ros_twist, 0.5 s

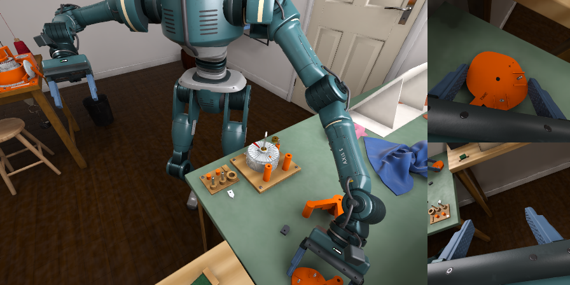R 417 -237 283, 58 50 -64, 65 -76 -1, 81. L 605 447 17, 61 -29 -74, -44 -90 -1, 93. Base. Camera 803 301 570, -71 -25 -65, -30 95 -3

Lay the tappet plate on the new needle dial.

right_twist: {linear: {x: 0.000, y: 0.000, z: 0.000}, angular: {x: 0.00, y: 0.00, z: 0.00}}
right_gripper: {position: 0.081}
left_twist: {linear: {x: -0.024, y: -0.033, z: 0.044}, angular: {x: 0.00, y: 0.00, z: -0.08}}
left_gripper: {position: 0.083}
cmd_vel: {linear: {x: 0.000, y: 0.000}, angular: {z: 0.000}}
